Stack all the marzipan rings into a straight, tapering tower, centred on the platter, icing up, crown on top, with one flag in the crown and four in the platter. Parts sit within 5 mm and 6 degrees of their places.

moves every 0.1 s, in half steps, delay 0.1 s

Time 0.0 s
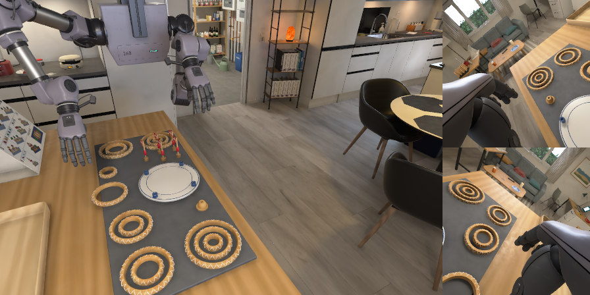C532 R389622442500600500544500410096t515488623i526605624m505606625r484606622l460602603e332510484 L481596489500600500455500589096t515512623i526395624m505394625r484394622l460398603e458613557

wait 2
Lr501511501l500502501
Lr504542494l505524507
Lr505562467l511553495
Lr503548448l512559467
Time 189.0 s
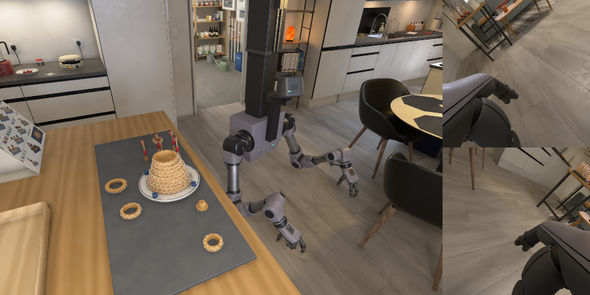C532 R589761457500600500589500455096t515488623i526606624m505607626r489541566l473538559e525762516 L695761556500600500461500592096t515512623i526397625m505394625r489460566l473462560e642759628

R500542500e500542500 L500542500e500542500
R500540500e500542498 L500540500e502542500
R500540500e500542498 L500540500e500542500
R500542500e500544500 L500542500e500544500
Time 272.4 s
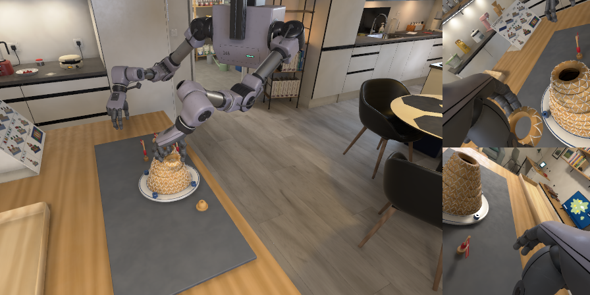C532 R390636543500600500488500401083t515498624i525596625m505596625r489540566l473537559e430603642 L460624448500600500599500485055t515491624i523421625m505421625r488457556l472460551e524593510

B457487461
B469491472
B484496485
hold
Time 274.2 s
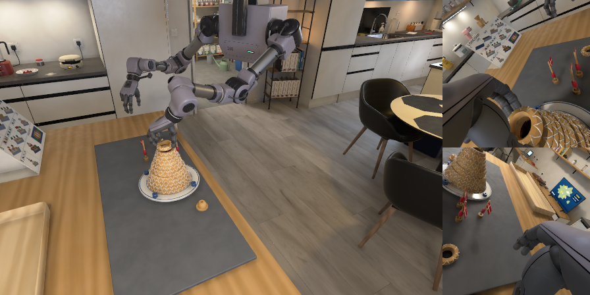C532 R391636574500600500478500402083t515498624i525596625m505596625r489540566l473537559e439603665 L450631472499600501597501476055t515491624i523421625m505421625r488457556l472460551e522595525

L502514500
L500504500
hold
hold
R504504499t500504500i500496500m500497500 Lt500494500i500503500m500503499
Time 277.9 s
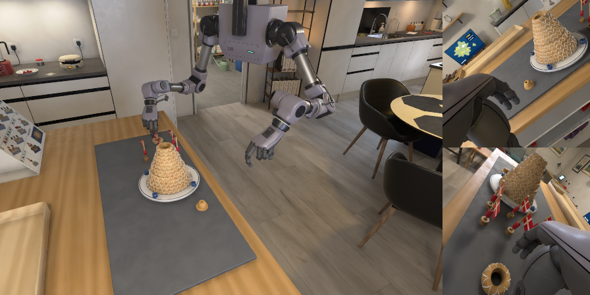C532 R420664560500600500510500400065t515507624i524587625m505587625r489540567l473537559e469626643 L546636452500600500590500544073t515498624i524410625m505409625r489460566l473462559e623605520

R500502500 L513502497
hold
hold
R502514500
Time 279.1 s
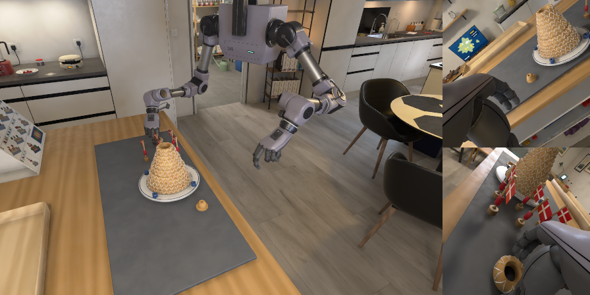C532 R420675560500600500511500401065t515507624i524587625m505587625r489540567l473537559e472627641 L549636451500600500589500545073t515498624i524410625m505409625r489460566l473462559e625603520

Rt500502500i500498500m500498500
Rt500505500i500495500m500495500
Rt500505500i500495500m500495500
Rt500505500i500495500m500495500
Rt500504500i500495500m500495500
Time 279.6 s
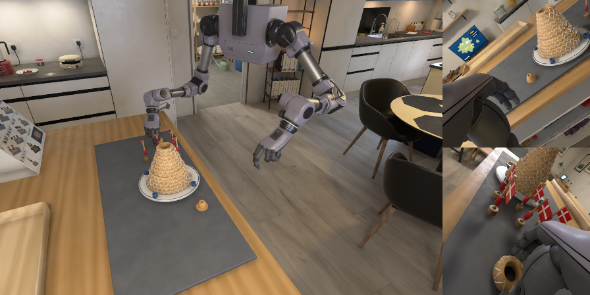C532 R420675560500600500510500401056t515511624i524582625m505582625r489540567l473537559e472627641 L549636451500600500589500545073t515498624i524410625m505409625r489460566l473462559e625603520

Rt500504500i500495500m500495500
Rt500504500i500495500m500495500
Rt500499500i500501500m500495500
Rt500502500i500499500m500499500
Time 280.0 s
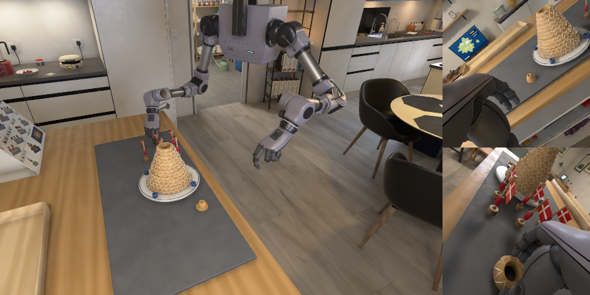C532 R420675560500600500510500401049t515513624i523578625m505576626r489540567l473537559e472627641 L549636451500600500589500545073t515498624i524410625m505409625r489460566l473462559e625603520

Rt500507499i500497499m500498499r500500498l500500499
Rt500513499i500494500m500497499r500500497l500500497
Rm500495499r500500497
Rt501512499i499493500m500493499r500500497l500500497
Rt501512499i499492499r500500497
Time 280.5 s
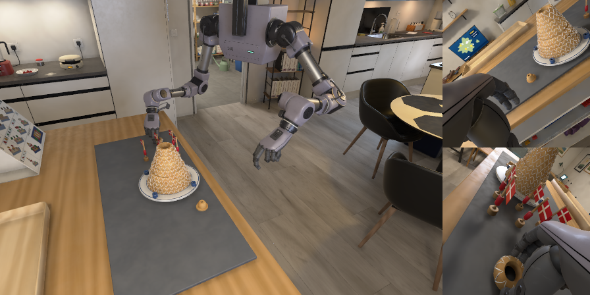C532 R420675560500600500510500401046t515516624i523577626m505576626r489540563l473537557e472627641 L549636451500600500589500545073t515498624i524410625m505409625r489460566l473462559e625603520

Rm500493498r500500497l500500498
Rr500500497l500500498
hold
R500500500t502513498r500501497l500501498 L498500500t500498500i500503500m500502500
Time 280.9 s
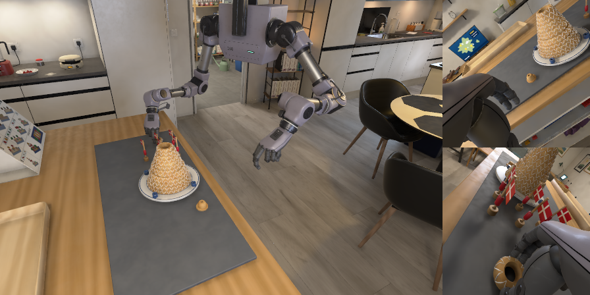C532 R420675560500600500510500401045t515516625i523576626m505575625r489540559l473537554e472627641 L549636451500600500589500545073t515498624i524410625m505409625r489460566l473462559e625603520

R500492500 L488506497t500494500i499507500m500505500
R500482500 L477512494t500491500i499510500m500508500
R498468500r500501499l500501499 L463516491t500490500i499510500m500510500
R500456500 L455518489t500490500i499505500m500511500
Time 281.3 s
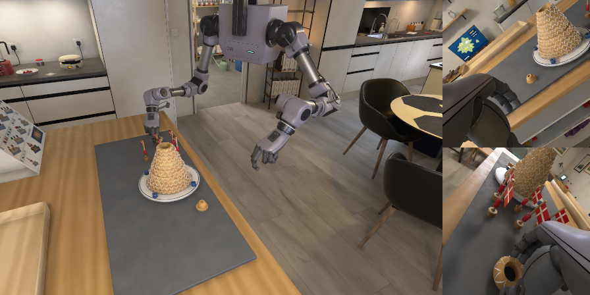C532 R420672560500600500510500401044t515516625i523576626m505575625r488541557l473539552e471627641 L545638450500600500589500545055t515489624i523420625m505417625r489460566l473462559e617609521

R502432490500496500500 L448522487t500497500i500505500m500505500
R507410479500490500500r500501499l500501499 L442526486t500497500m500504500
R515400454500484500500 L438526483t500501500i500501500m500501500
R524404434500482498500 L438526483t500495499i500502500m500504499r500500499l500500499
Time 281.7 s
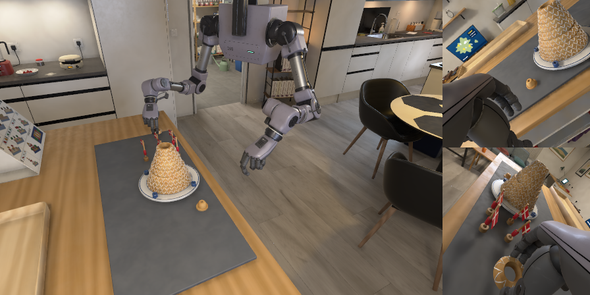C532 R422655555499600500517500401044t515516625i523576626m505575625r488543556l472540551e468626636 L533644447500600501589500545045t515484624i523424625m505424625r489460566l473462559e597617522

R529414414500478498500 L440526483t500498500i500501500m500501500r500501500l500500501
R533428405500476500500 L440526485500502500500t500497500m500502500l500500501
R538438394500474500500 L438528485t500500501i500499500m500499500r500500501
R541446391500472500500 L438528483m500499500
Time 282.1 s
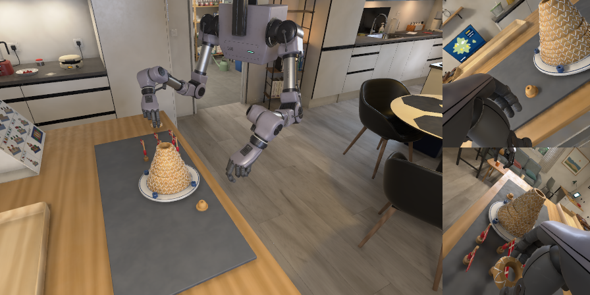C532 R429639536500600500533500406044t515516625i523576626m505575625r488543556l472540551e471624608 L520649444500600501590499544041t515481624i523425625m505426625r489460566l473462560e579619522

R539454390500472500500 L440526485
R542460387500472500500 L437528487
R541466382500472500500 L436526482
R543470385500474500500 L438526483
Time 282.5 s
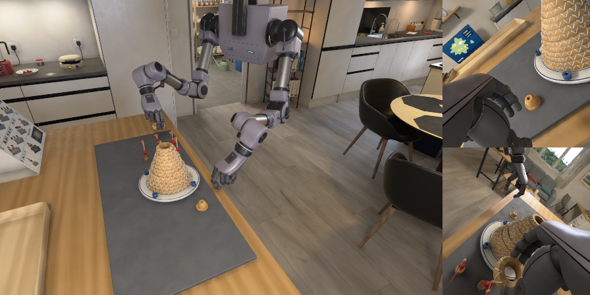C532 R437631512500600500552500414044t515516625i523576626m505575625r488543556l472540551e475612583 L507655441500600501590499544042t515482625i523424625m505425625r489460566l473462560e565617521

R540474386500476500500 L440526485
R543476383498476500500 L442528486498502501500
R541480384498478500500 L446524487
R542482387498480500500 L453520489
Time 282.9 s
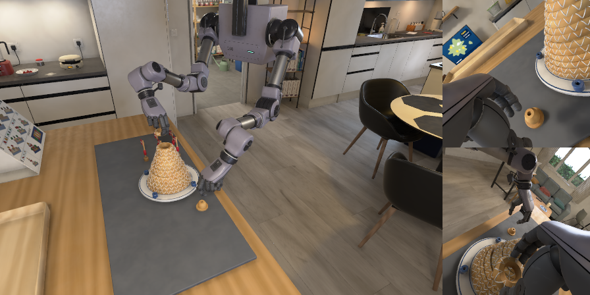C532 R446626488500600500566500425044t515516625i523576626m505575625r488543556l472540551e475596565 L495661438500600500590500543042t515482625i523424625m505425625r489460566l473462560e554612518

R533486405498486500500 L463516491
R525490430498490501500 L473512493
R514496458 L484508498
R503500486498500500500 L495502497
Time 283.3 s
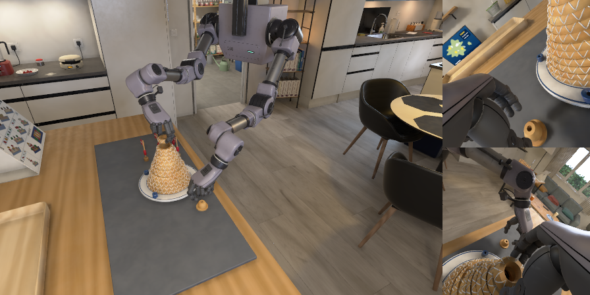C532 R452623473500600500572500431044t515516625i523576626m505575625r488543556l472540551e472579556 L488663436500600500590500544042t515482625i523424625m505425625r489460566l473462560e548608516

hold
hold
hold
hold
R499514498503500497500 L500514500
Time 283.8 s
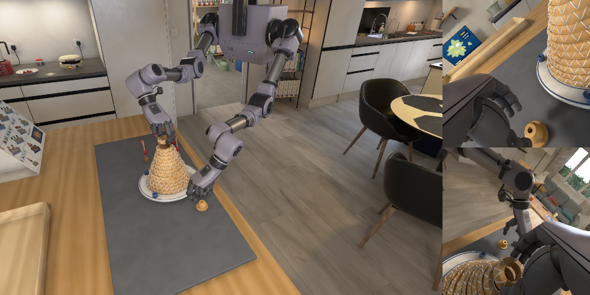C532 R452624473500600500572500430044t515516625i523576626m505575625r488543556l472540551e472580556 L488663436500600500590500544042t515482625i523424625m505425625r489460566l473462560e548608516

R499526498504500493500 L500528500
R497528497503500495500 L498538501
R500522500 L498540501
R500512500 L498534500
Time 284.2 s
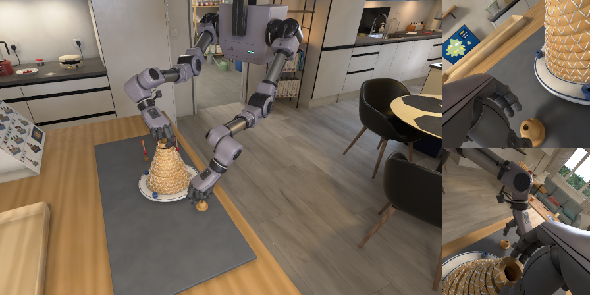C532 R451628472504600502572499430044t515516625i523576626m505575625r488543556l472540551e469576555 L488670436500600500590500544042t515482625i523424625m505425625r489460566l473462560e547607515

L500524500
L500514500
hold
R500502500500500498500 L500500500
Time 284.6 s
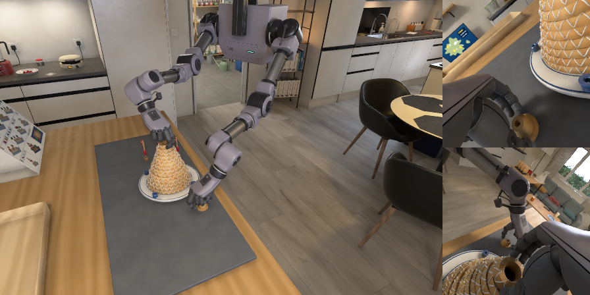C532 R451629472503600502572499430044t515516624i523576626m505575625r488543556l472540551e469576555 L488674436500600500590500544042t515482625i523424625m505425625r489460566l473462560e547606514

hold
hold
Rt500509499i500495499m500496499 Lt500497499i500501500m500502500
R500500500t500503500i500498500m500499500 Lt500493499i500504500m500505500
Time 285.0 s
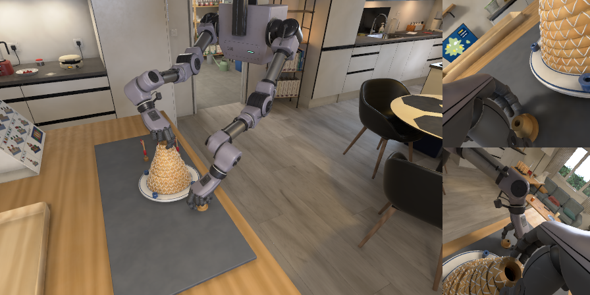C532 R451629472504600502572499430044t515516624i523576626m505575625r488543556l472540551e468575555 L488674436500600500590500544041t515481625i523425625m505425625r489460566l473462560e547606514

Rt500499500i500501500m500501500
Lt500496500i500504500m500505500
Ri500501500m500501500 Lt500497500i500504500m500505500
Rt500499500i500501500m500501500 Lt500497500i500504500m500505500
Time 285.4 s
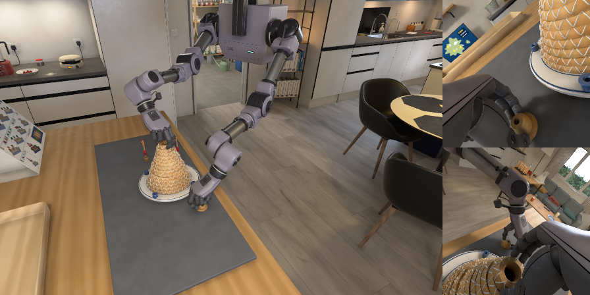C532 R451629472504600502572499430048t515514624i523578626m505577625r488543556l472540551e468575555 L488674436500600500590500544029t515475624i523430625m505432625r489460566l473462560e547606514

Rt500497500i500503500m500503500 Lt500497500i500504500m500505500
Rt500494500i501507500m500508500r500499503l500499502 Lt500501500i500501500m500499500
Rt500493500i501508500m500508500r500499505l501498505 Lt500496499m500501499r500500499l500500499
Rt500497500i500505500r500499505l501498506 Lt500491498i500502499m500503498r500500497l500500497
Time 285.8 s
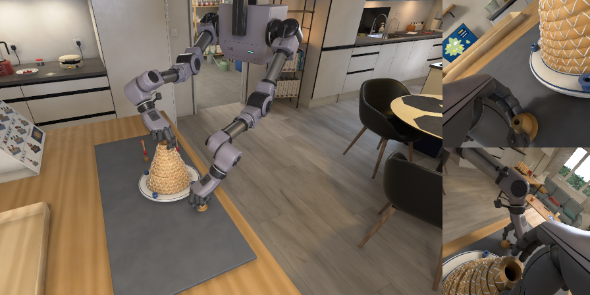C532 R451629472504600502572498430061t515508625i524584626m505584625r488542558l473539553e468575555 L488674436500600500590500544027t515475624i522431625m505433625r489460566l473462560e547606514

Rr500499506l500499505 Lt501488497i500504499m500506498
Rr500499505l500500504 Lt501490498i500505499r500500497l500500497
Rr500499504 Lr500500497
Li500505499r500500497l500500498
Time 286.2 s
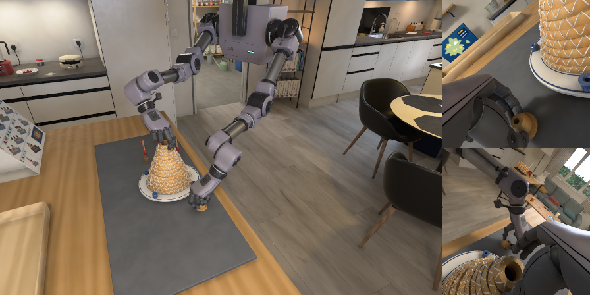C532 R451629472504600502572498430063t515508624i524586626m505586625r489540565l473538559e468575555 L488674436500600500590500544024t515472624i522432625m505434625r489460562l473462556e547606514

Lr500500497l500500498
Lr500499497l500500498
hold
R500498500 L500498500r500499498l500499498
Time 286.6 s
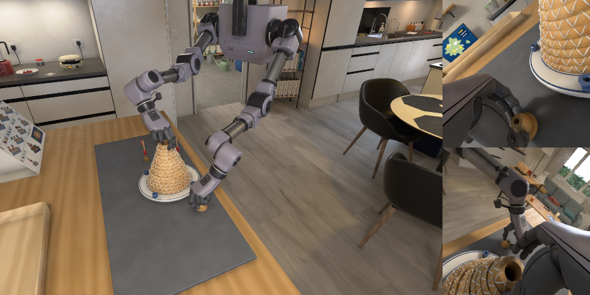C532 R451629472504600502572498430063t515508624i524586626m505586625r489540566l473538559e468575555 L488674436500600500590500544024t515472624i522432625m505434625r488459558l473462554e547606514

R500490500 L500492500
R500480500 L500484500r500499498l500499498
R500466500 L500470500
R497456505 L498456501
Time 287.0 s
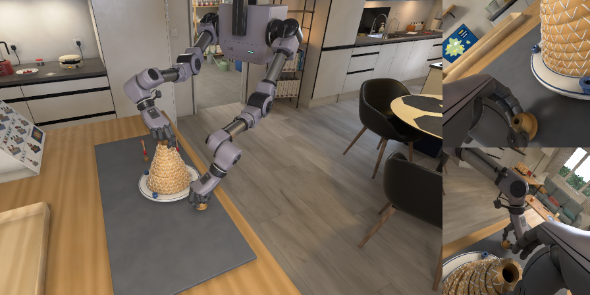C532 R451625472504600502572498430063t515508624i524586626m505586625r489540566l473538559e469576555 L488671436500600500590500543024t515472624i522432625m505434625r488458556l473461551e547607515

R479468534500506500500 L487438511500506500500r500499499l500499499
R461488569500512500500 L473424524500512500500
R445506598502520500500 L464414539502520500500
R439512605502524500500 L458412545502528499500
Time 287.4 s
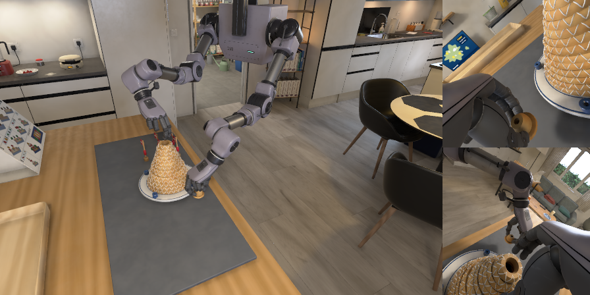C532 R444621484504600501566498425063t515508624i524586626m505586625r489540566l473538559e470590562 L484656441500600500593501536024t515472624i522432625m505434625r488457555l472460551e546608518

R438516604500528502500 L454408544500532500500
R437518608500530502500 L449406547500536500500
R439518605502532500500 L451412550502536500500
R438518602502534500500 L449414549502536500500
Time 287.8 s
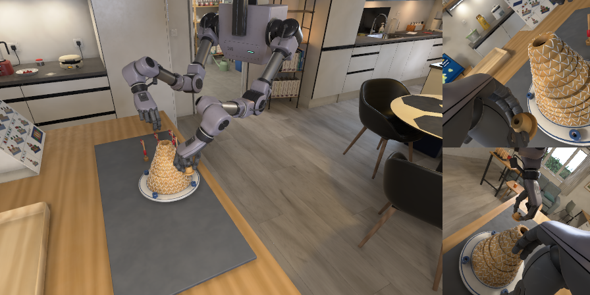C532 R432624506503600500548499412063t515508624i524586626m505586625r489540566l473538559e468606578 L474637451500600500599500513024t515472624i522432625m505434625r488457555l472460551e538605519

R437518606502536500500 L444416554500538500500
R439518607502536500500 L441424558500536500500
R437518606501536502500 L435436562502532500500
R438518604500536502500 L435456564502528500500
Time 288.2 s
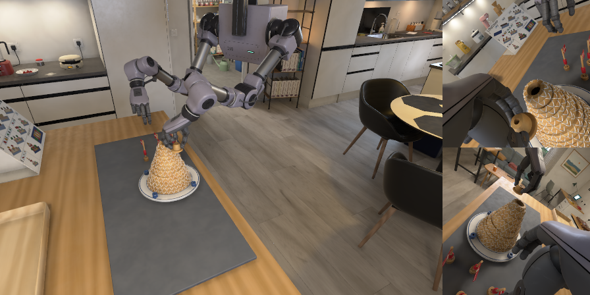C532 R419628528502600500524500403063t515508624i524586626m505586625r489540566l473538559e461617599 L462621463499600500599501487024t515472624i522432625m505434625r488457555l472460551e528597520

R440520603500536502500 L443482558500522500500
R439520607502534500500 L454500546500516500500
R440520603502532500500 L475506525
R438518602500532502500 L490502508
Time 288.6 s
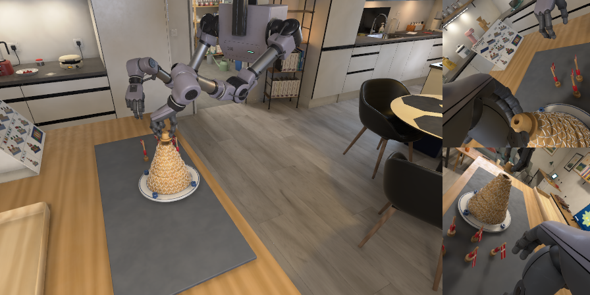C532 R406632550501600500499500400063t515508624i524586626m505586625r489540566l473538559e451619628 L452619472499600500597501475024t515472624i522432625m505434625r488457555l472460551e521593525

R440518601500528502500
R443518599500524500500
R451516585500520500500
R462512565500514500500
